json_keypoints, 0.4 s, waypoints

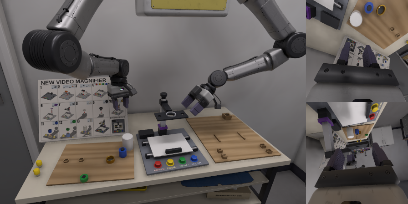R -20 -69 219, -4 71 -70, -100 -4 2, 76. L 64 232 224, 1 0 -100, -27 96 0, 37. Base. Camera -713 288 584, 88 -24 -41, -25 -97 1
{"right": {"points": [-14.5, -154.0, 303.2, 28.3, -67.0, 217.9, -67.4, -70.5, 220.0]}, "left": {"points": [63.0, 232.0, 344.3, 55.8, 258.9, 224.2, 71.4, 204.4, 224.5]}, "base": [0.0, 0.0, 0.000]}

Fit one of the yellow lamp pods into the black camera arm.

{"right": {"points": [-21.1, -214.6, 329.7, 22.0, -127.5, 244.5, -73.7, -130.8, 246.6]}, "left": {"points": [44.3, 348.7, 296.1, 39.2, 376.4, 176.1, 49.7, 320.8, 176.2]}}
